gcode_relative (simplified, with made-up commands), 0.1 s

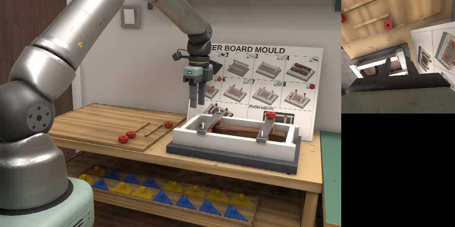R 628 -158 107, 0 0 -100, 98 -22 0, 41. Base. Camera -430 -472 375, 90 35 -27, 36 -93 2

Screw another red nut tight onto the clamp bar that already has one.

G91 G1 X-0.7 Y24.0 Z-8.5 A0.2 B0.4 C7.3 S41.0
